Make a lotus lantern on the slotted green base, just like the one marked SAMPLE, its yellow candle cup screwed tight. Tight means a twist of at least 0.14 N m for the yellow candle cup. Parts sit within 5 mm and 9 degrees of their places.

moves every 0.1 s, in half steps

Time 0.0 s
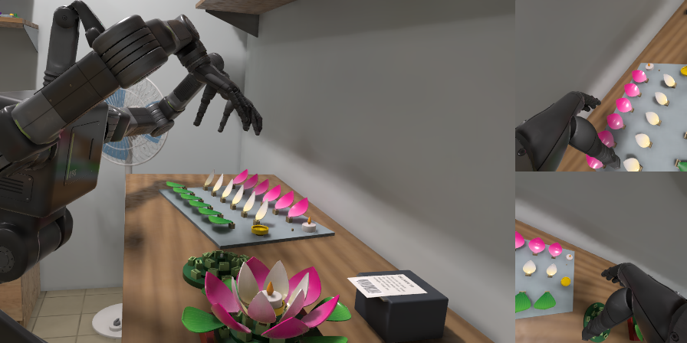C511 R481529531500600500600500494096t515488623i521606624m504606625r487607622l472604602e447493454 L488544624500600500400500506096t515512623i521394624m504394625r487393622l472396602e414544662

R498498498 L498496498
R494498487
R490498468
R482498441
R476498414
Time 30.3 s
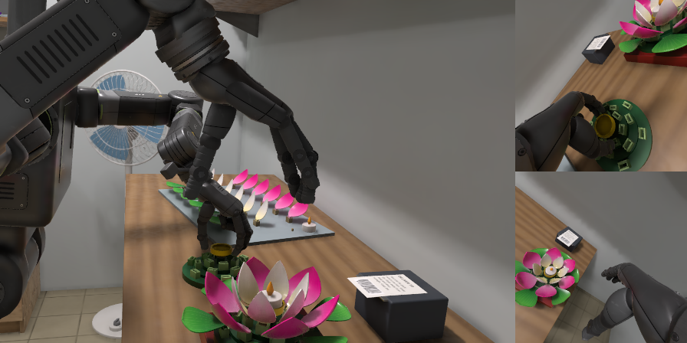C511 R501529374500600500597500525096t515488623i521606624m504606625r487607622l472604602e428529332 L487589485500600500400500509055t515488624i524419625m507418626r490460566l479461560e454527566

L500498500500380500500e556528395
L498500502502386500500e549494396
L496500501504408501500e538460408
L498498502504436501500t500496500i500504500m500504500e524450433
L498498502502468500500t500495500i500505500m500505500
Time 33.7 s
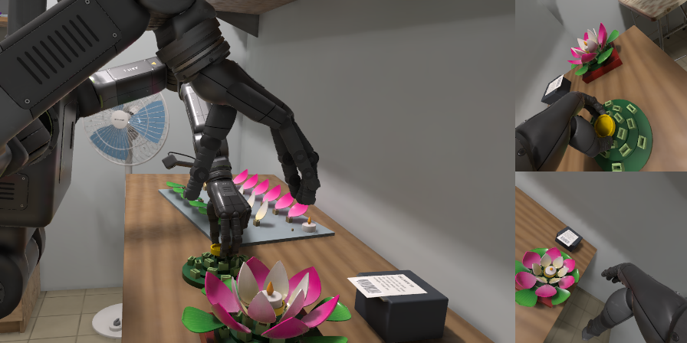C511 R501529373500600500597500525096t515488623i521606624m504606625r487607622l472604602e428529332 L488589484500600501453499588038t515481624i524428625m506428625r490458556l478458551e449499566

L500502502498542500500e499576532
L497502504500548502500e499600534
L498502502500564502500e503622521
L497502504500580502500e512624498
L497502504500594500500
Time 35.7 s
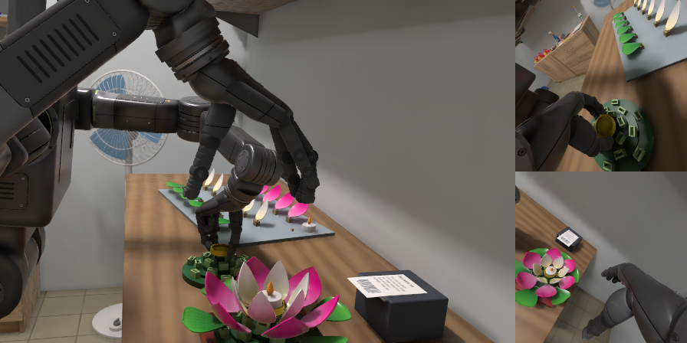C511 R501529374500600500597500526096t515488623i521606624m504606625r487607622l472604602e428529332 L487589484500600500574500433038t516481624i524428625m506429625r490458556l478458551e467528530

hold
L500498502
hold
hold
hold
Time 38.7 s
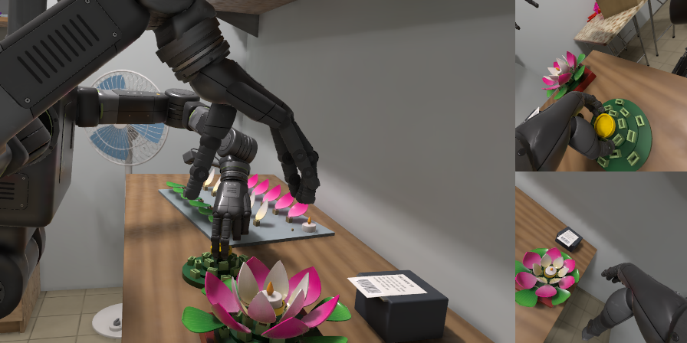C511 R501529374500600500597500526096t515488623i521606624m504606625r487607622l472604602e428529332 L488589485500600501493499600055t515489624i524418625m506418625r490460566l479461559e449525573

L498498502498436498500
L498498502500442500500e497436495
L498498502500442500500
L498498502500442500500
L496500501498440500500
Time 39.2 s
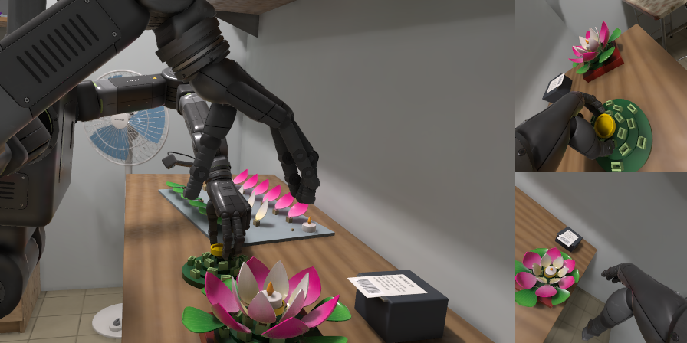C511 R501529374500600500597500526096t515488623i521606624m504606625r487607622l472604602e428529332 L487589485500600501443499582055t515489624i524418625m506418625r490460566l479461559e448512573

L500498500498438500500
L500498500500428500500
L500498500500410500500
L500498500500394498500e547530442
L500498500500384498500
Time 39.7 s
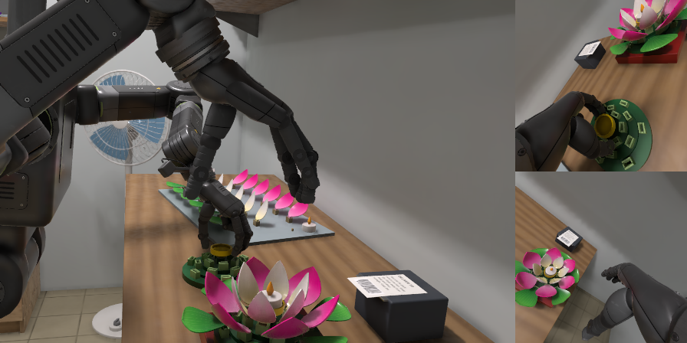C511 R501529374500600500597500526096t515488623i521606624m504606625r487607622l472604602e428529332 L487589485499600500403500523055t515489624i524418625m506418625r490460566l479461559e453521567

L500498500500390498500e556522409
L500500502502412500500
L498500502502438500500t500495500i500505500m500505500
L495500503502468502500
Lt500495500i500505500m500505500
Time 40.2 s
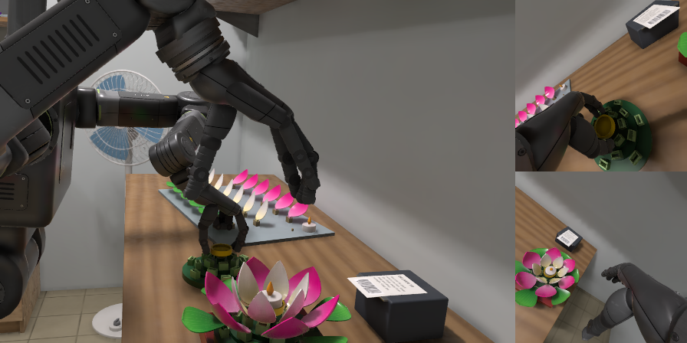C511 R501529374500600500597500525096t515488623i521606624m504606625r487607622l472604602e428529332 L488589484500600500410500457048t515485624i524422625m506422625r490460566l479461559e462526552

L500498502t500496500i500505500m500505500
Lt500496500i500505500m500505500
Lt500496500i500505500m500505500
Lt500501500i499500500m501500500
Lt500493499i499503500m500503499r500500499
Lt501484497i499507499m500507498r500500497l500500497
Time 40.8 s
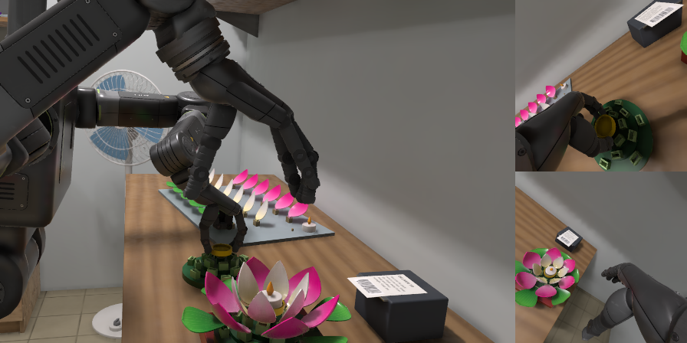C511 R501529374500600500597500526096t515488623i521606624m504606625r487607622l472604602e428529332 L488589485500600500410500456040t515482624i523426626m506427625r490460565l479461559e462526551

Lt502478495i499511498m500510497l501500497
L498500502m500510497r500500497
L500502502t502478495i499512497m500512496r500500497l501499498
L500504502l501500498
Lr500500497l500500498
Lm500511497r500500497l500500498
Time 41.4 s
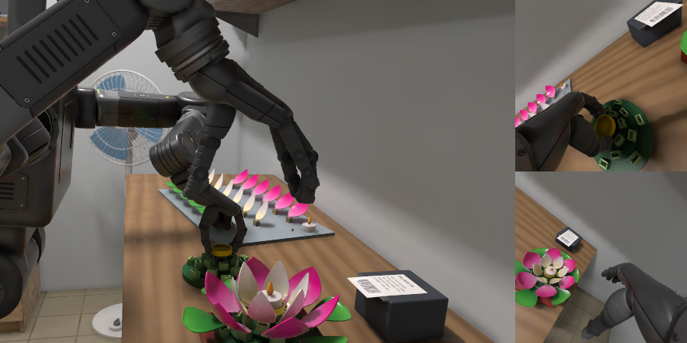C511 R501529374500600500597500526096t515488623i521606624m504606625r487607622l472604602e428529332 L488589485500600500410500456038t515480624i524427625m506428625r491460561l479460555e462526551

hold
Lr500499497l500499498
L498502502500502500500
L498502502500518500500
L500504502500540500500r499499499l500499499e486486530
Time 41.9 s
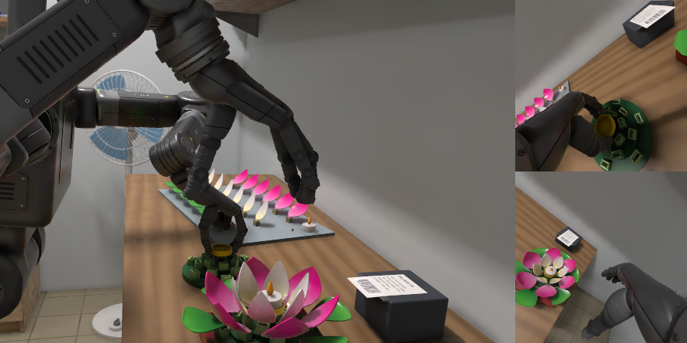C511 R501529374500600500597500526096t515488623i521606624m504606625r487607622l472604602e428529332 L488589485500600500407500464038t515480624i524427625m506428625r491459557l479459552e461526552

L500504502500568500500
L500502502500594500500e459474575
L498504502500606500500t503478495r500498499
L498502502500612500500e449472573
L498502502498602502500
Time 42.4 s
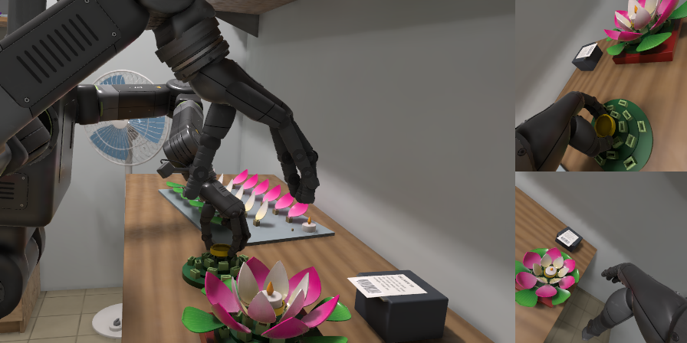C511 R501529374500600500597500526096t515488623i521606624m504606625r487607622l472604602e428529332 L488589485500600501411500546038t516481624i524427625m506428625r490457556l478458551e452519569

L498504502498588502500e474452525
L496504501498578502500
L496502501498568500500
L497502504498560500500
L499502504500554500500e502508500
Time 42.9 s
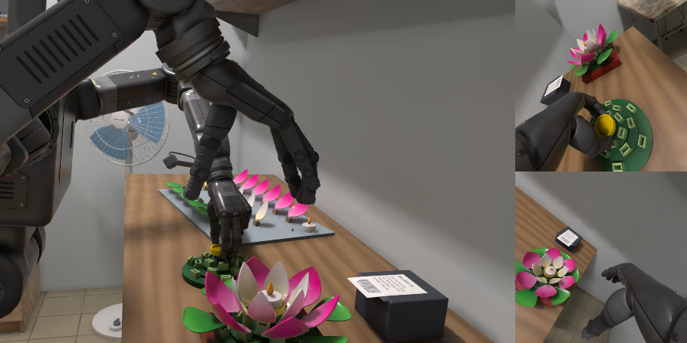C511 R501529374500600500597500525096t515488623i521606624m504606625r487607622l472604602e428529332 L488589484500600501455500589038t516481624i524427625m506428625r490457556l478458551e448508571

L500502502500552500500e503556510
L498502502500562500500e502600514
L497502504498576502500e508616501
L497504504500586502500
L497504504500596502500t500478495
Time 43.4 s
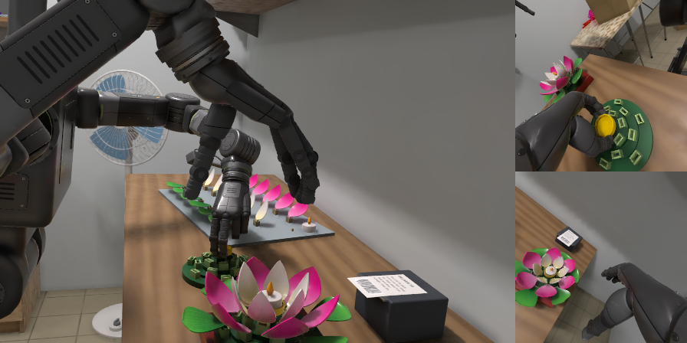C511 R501529374500600500597500525096t515488623i521606624m504606625r487607622l472604602e428529332 L488589484500600501516499599038t517480624i524427625m506428625r490457556l478458551e450528571

L497502504500606500500
L497502504500612500500
L497502504500612500500e550506408
L497502504502612502500e547488402
L497502504502610500500e540480405
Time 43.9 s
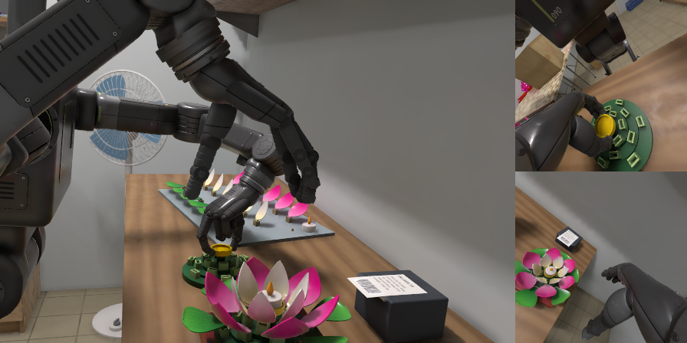C511 R501529374500600500597500526096t515488623i521606624m504606625r487607622l472604602e428528332 L488589484500600500591500541038t516480624i524427625m506428625r490457556l478458551e462532551

L497502504502610500500
L499502504502610500500e524488417
L499502504502612500500
L499502504502606500500
L500502502502588500500
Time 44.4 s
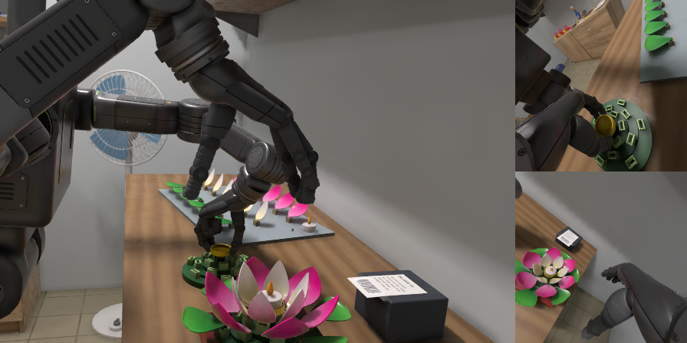C511 R501529374500600500597500526096t515488623i521606624m504606625r487607622l472604602e428529332 L487589484500600500586500450038t516480624i524427625m506428625r490457556l478458551e467529533

L500502502502564500500
L500502502500534500500
hold
hold
L500498502
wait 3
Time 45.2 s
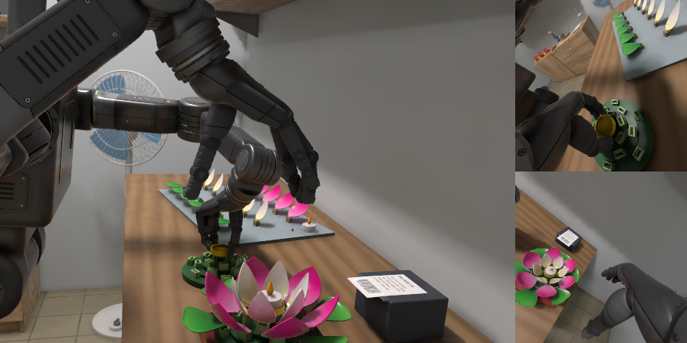C511 R501529374500600500597500525096t515488623i521606624m504606625r487607622l472604602e428529332 L487589484500600500574500433038t516480624i524427625m506428625r490457556l478458551e467528530

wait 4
Lt500480495i499510498m500510497
Lt500491499i499504500m500504499
Lt500501500i500499500m500499500
hold
Lt500502500i500499500m500499500
Lt500502500i500498500m500498500
Lt500504500i500496500m500496500
Lt500506500i500493500m500492500r500502504l500501502
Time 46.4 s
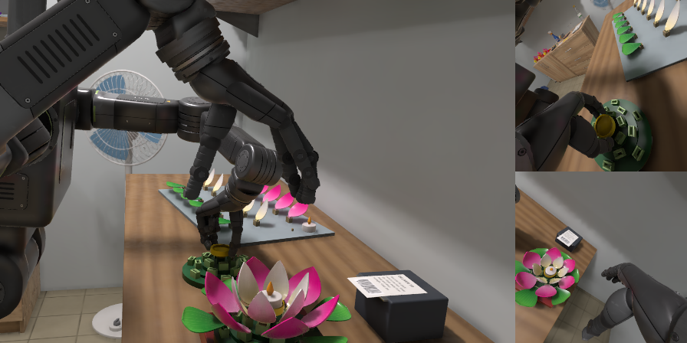C511 R501529374500600500597500525096t515488623i521606624m504606625r487607622l472604602e428529332 L488589484500600500574500433047t515485624i524422625m506423625r490457556l478458551e467528530

Lt500504500i500495500m500494500r500501503l500502505
Lr500502507l500501504
Lr500501504
L498498502500482500500r500500504l500500502
L498500502500458500500r500500502
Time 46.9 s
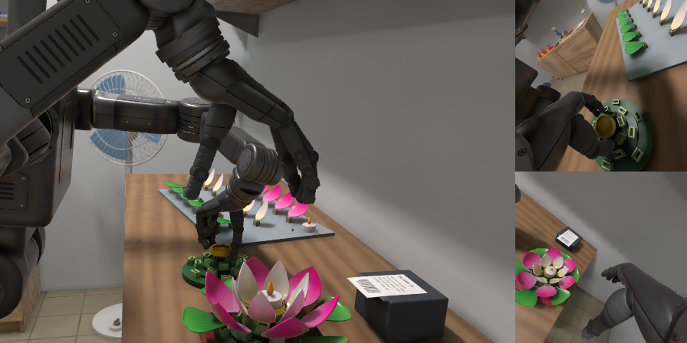C511 R501529374500600500597500526096t515488623i521606624m504606625r487607622l472604602e428529332 L488589484500600500579500439054t515488624i524419625m506418625r490459563l478460556e467528530

L499500504500428500500r500500502
L499498504500400500500r500500502l501500502e494498540
L500496502500386500500r500500502e487488559
L500496502500380500500r500501501
L498498502498380500500r500501501l500501501
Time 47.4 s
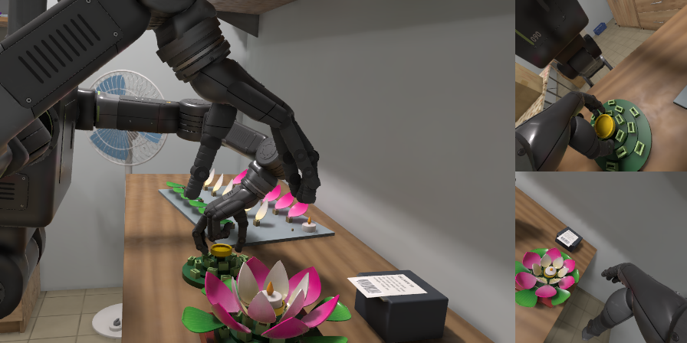C511 R501529374500600500597500526096t515488623i521606624m504606625r487607622l472604602e428529332 L488589485500600501596500528054t515488624i524419625m506418625r490459566l479460559e465529542

L498498502498380500500
L498496502498378498500e453504602
L498498502498378498500
L498498502498386500500e447480585
L498498500496394499500
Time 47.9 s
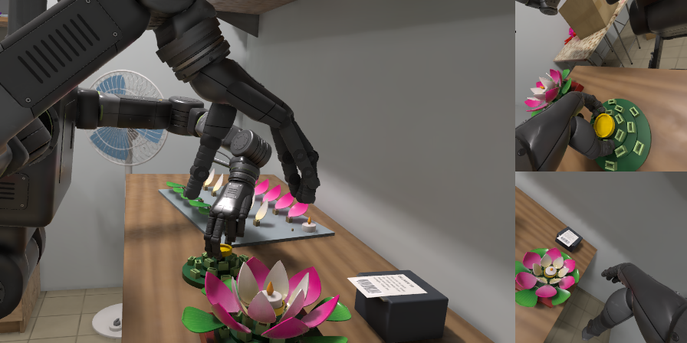C511 R501529374500600500597500526096t515488623i521606624m504606625r487607622l472604602e428529332 L488589485499600501523499597054t515488624i524419625m506418625r490460566l478461559e453530567

L498496500498404498500
L496496499498420498500e475450531
L498496500498434498500
L498500502498440500500e494442501
L498500502500440500500
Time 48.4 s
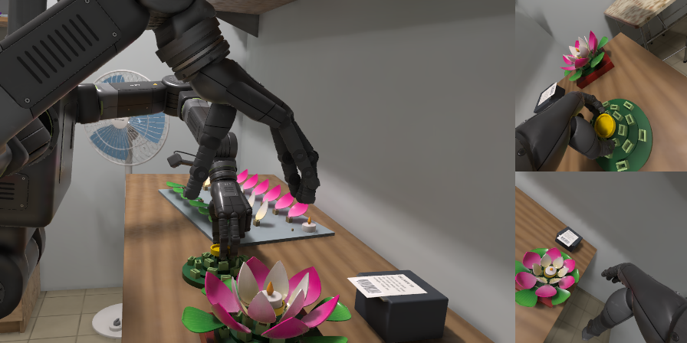C511 R501529374500600500597500526096t515488623i521606624m504606625r487607622l472604602e428529332 L488589485500600501458499591054t515488624i524419625m506418625r490460566l478461559e448517574

L496498501500440500500
L498498500500438500500
L500498502498438500500
L500498500498430498500
L500498502500414498500
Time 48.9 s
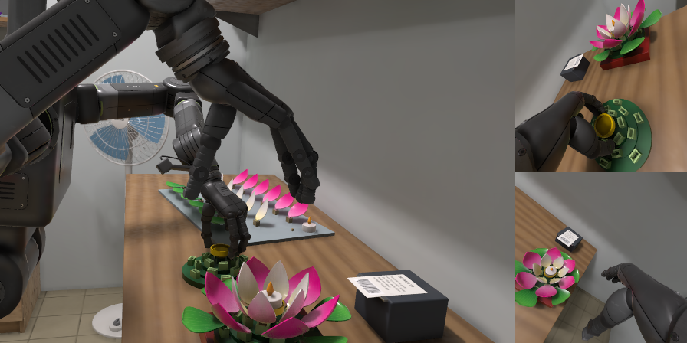C511 R501529374500600500597500526096t515488623i521606624m504606625r487607622l472604602e428529332 L487589485500600500415500552054t515488624i524419625m506418625r490460566l478461559e449518573

L500498500500398500500e544530446
L500498500500388500500
L500498500500388500500e556526407
L500500500502406500500
L498500502502432500500t500496500i499504500m500503500
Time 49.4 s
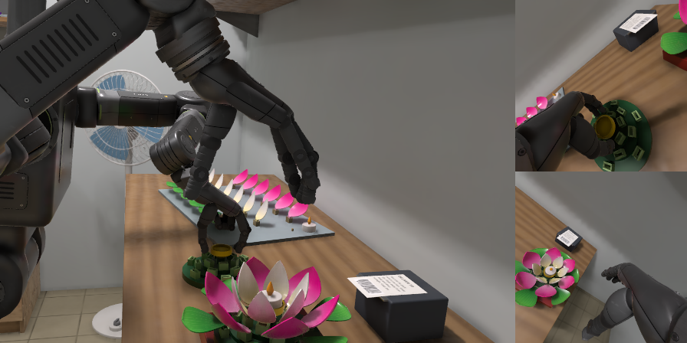C511 R501529373500600500597500525096t515488623i521606624m504606625r487607622l472604602e428528332 L488589484500600499406500466054t515488624i524419625m506418625r490460566l478461559e460526556

L497500504502464500500t500495500i499505500m500505500
Lt500495500i500505500m500505500
L498498502502498500500t500496500i500505500m500505500
Lt500496500i500505500m500505500
Li500505500m500505500
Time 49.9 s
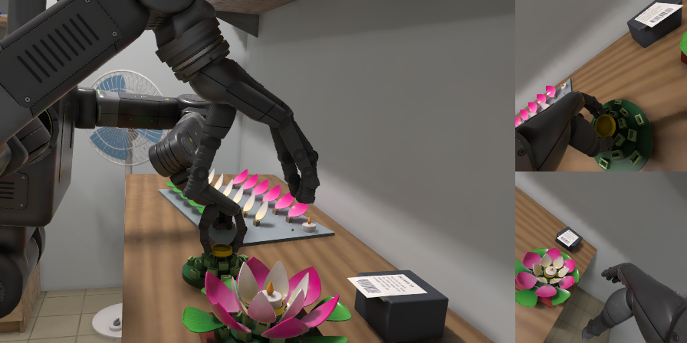C511 R501529374500600500597500526096t515488623i521606624m504606625r487607622l472604602e428528332 L488589485500600500410501456041t515482624i524425625m506426626r490460566l478461559e462528552

Lt500501500i500499500m500505500
Lt500495499i500503499m500502499r500500499
L498500502t501486498i499507499m500505498r500500497l501499498
Lt501478495i499511498m500509496
Lm500510497r500500497l501499497
L500502502t502479495i499512498m500511497r500500497
L500504502r500500497l500500498
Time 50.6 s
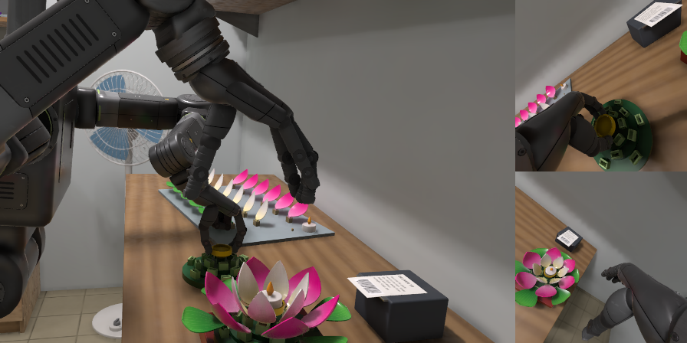C511 R501529374500600500597500526096t515488623i521606624m504606625r487607622l472604602e428528332 L488589485500600501410501456038t515480624i524427625m506427625r490460561l479460556e462528552

Lr500500497l500500498
Lt502479495r500500497l500500498
hold
Lr500499497l500499498
hold
L500504502500514500500e497492508
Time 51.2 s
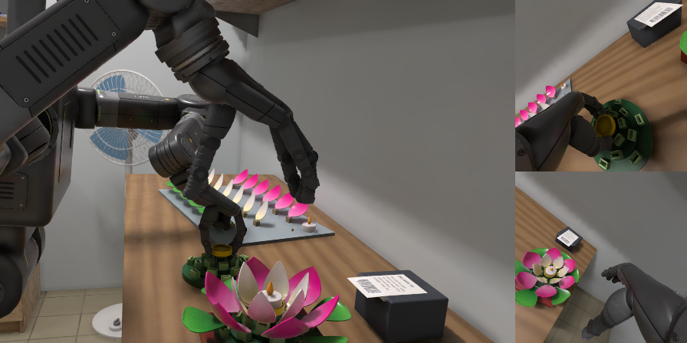C511 R501529374500600500597500526096t515488623i521606624m504606625r487607622l472604602e428528332 L488589485501600501410501457038t515480624i524427625m506427625r490459557l479459552e462528552

L500504502500534502500r499499499l500499498
L500504502500562502500
L500504502498590502500e461476571
L498504502498606500500r500498499
L498504502500612500500
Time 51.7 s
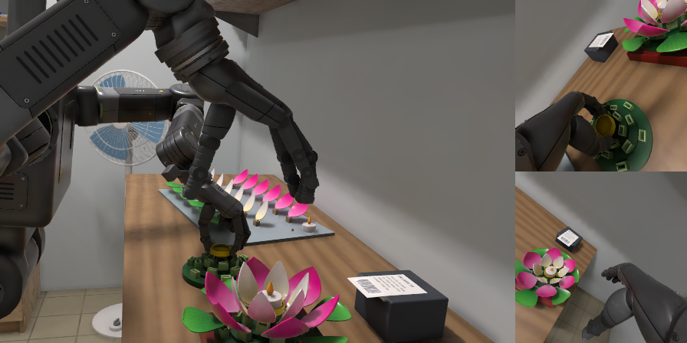C511 R501529374500600500597500525096t515488623i521606624m504606625r487607622l472604602e428529332 L488589485500600501403500524038t515480624i524427625m506428625r490457556l478458551e455522565

L498504502500604500500e458470553
L498504502498590502500e471454530
L498504502498580502500e484446510
L498504502498572502500
L498502502498564500500
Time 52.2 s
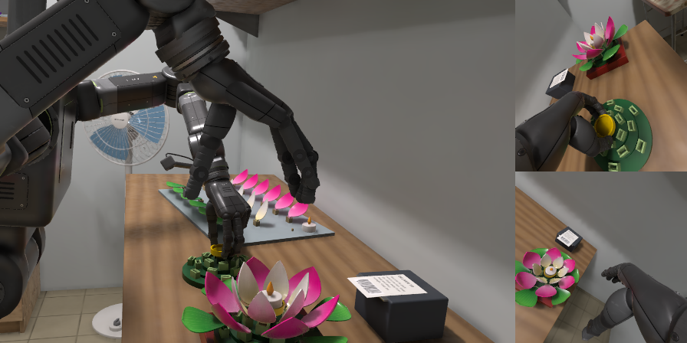C511 R501529374500600500597500526096t515488623i521606624m504606625r487607622l472604602e428529332 L488589484500600501445499584038t515480624i524427625m506428625r490457556l478458551e448511572

L500502502500558500500e502508500
L500504502500556500500e500552512
L498504502500564500500e502596512
L498502502500574502500e508612497
L497504504500584502500
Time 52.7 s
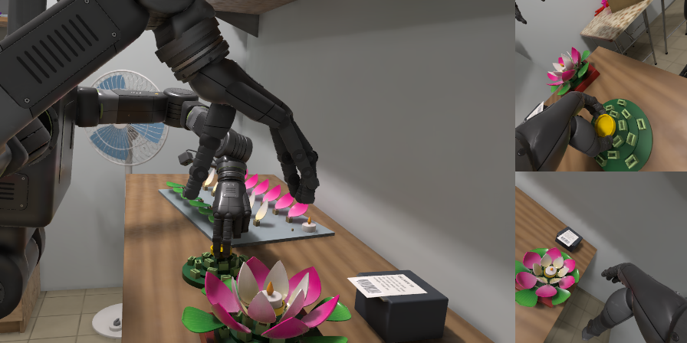C511 R501529374500600500597500526096t515488623i521606624m504606625r487607622l472604602e428529332 L488589484500600501499499600038t516480624i524427625m506428625r490457556l478458551e449525573

L497504504500598502500
L498504502500608500500
L498504502500610502500e550518418
L497502504500612502500
L497502504500612500500e546490406
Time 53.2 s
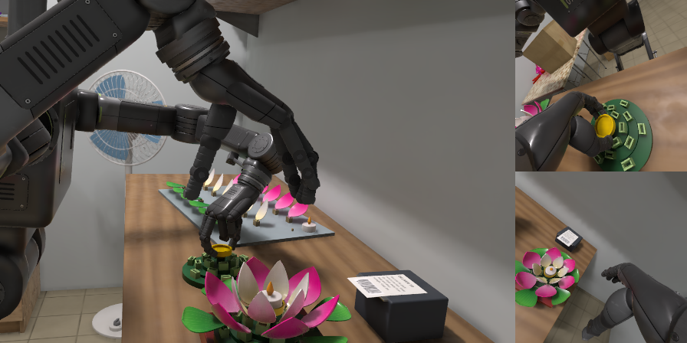C511 R501529374500600500597500525096t515488623i521606624m504606625r487607622l472604602e428529332 L488589484500600499581500559038t516480624i524427625m506428625r490457556l478458551e459534556

L497502504502612500500e540480403
L497502504502612500500
L497502504502604500500e524486421
L497502504502580500500
L498502502502552500500
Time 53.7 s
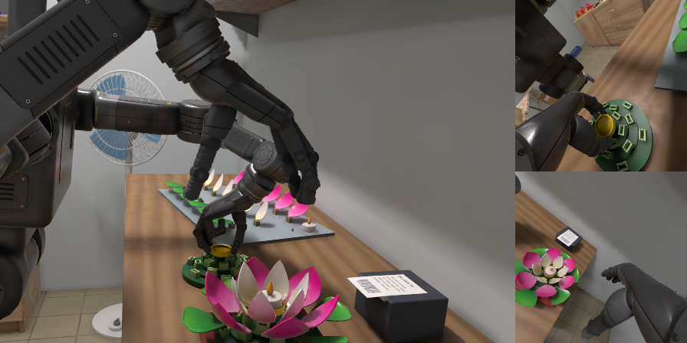C511 R501529374500600500597500525096t515488623i521606624m504606625r487607622l472604602e428529332 L488589484500600500598500479038t516480624i524427625m506428625r490457556l478458551e466530536

L497502504500540500500
L499502504500538500500
L500502502500538500500
L500502502500538498500
L500502502500544498500
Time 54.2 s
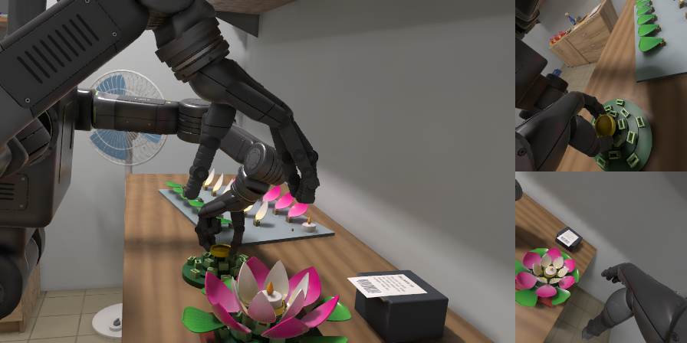C511 R501529374500600500597500526096t515488623i521606624m504606625r487607622l472604602e428529332 L488589484500600500585500448038t516480624i524427625m506428625r490457556l478458551e467529532

L500502502502546500500
L500502502502532500500
hold
hold
L500498502
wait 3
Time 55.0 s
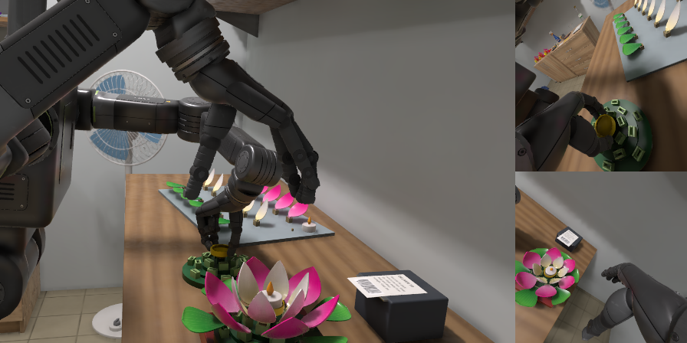C511 R501529374500600500597500526096t515488623i521606624m504606625r487607622l472604602e428529332 L488589484500600501574500433040t516482624i524426626m506427625r490457556l478458551e467528529

hold
Lt501488498i499506499m500505499
Lt500499500i500501500m500501500
Lt500501500i500499500m500499500
Lt500501500i500499500m500499500
Lt500502500i500498500m500498500
Lt500502500i500498500m500497500
Lt500507500i500492500m500492500r500501502l500501501
Lt500505500i500494500r500502506l501502505
Lr500501504l500502504
Lt499501500i499499500m500499500r500503504l501502504
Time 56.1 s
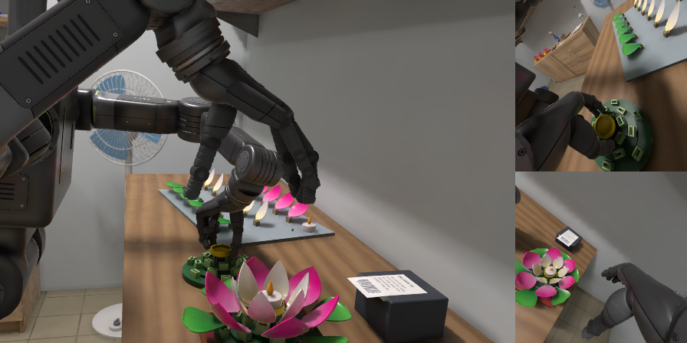C511 R501529374500600500597500526096t515488623i521606624m504606625r487607622l472604602e428529332 L488589484500600501574500433055t516488624i524419626m506418625r490459560l478460554e467528529

L498500502500490500500r500502504l500501504
L498500502498468500500
L499498504498436500500l500499503
L499498504500408500500r500500502l501500502e493502535
L498498502500388500500e490492553
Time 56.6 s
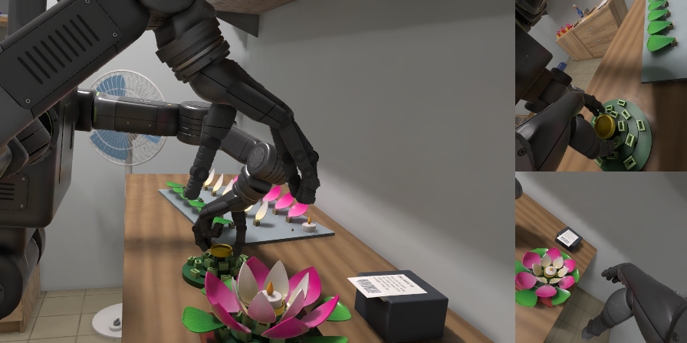C511 R501529374500600500597500525096t515488623i521606624m504606625r487607622l472604602e428529332 L488589485500600500595500468055t515489624i523418626m506418625r490461565l478461559e467530534

L500496502500380500500r500499501
L498498502498380500500r500499501
L498498502498378500500
L498496502498380500500e455504601
L498498502498380500500
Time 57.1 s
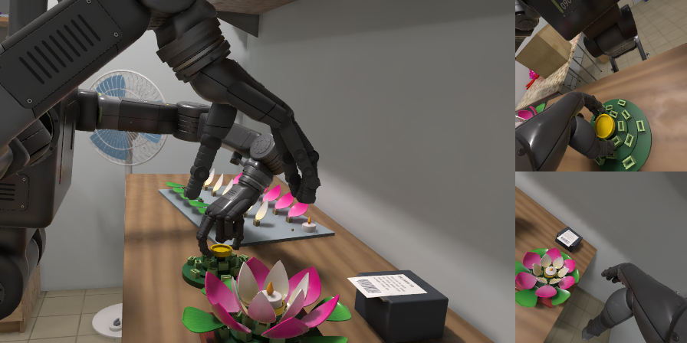C511 R501529374500600500597500526096t515488623i521606624m504606625r487607622l472604602e428529332 L488589485500600501572499569055t515489624i523418626m506418625r490460566l479461560e459532557

L498498502498384498500e447482589
L498498502498390498500
L498496502498398498500
L496498499496416499500e471452536
L498496500496432497500
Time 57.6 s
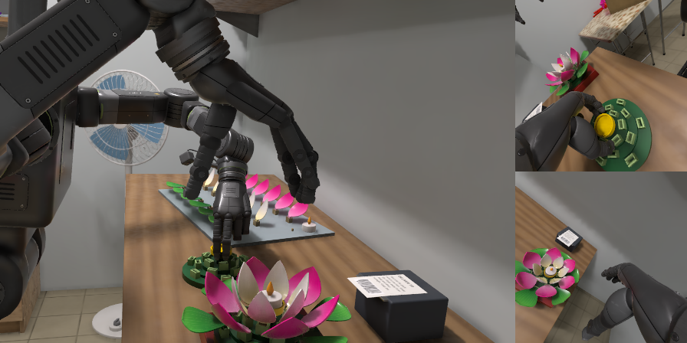C511 R501529374500600500597500526096t515488623i521606624m504606625r487607622l472604602e428529332 L488589485500600501487499599055t515489624i523418626m506418625r490460566l479461560e449524574

L500498500498438498500
L498498502500440500500e499446494
L496498501500440502500
L496498501500440500500
L498500502500438500500
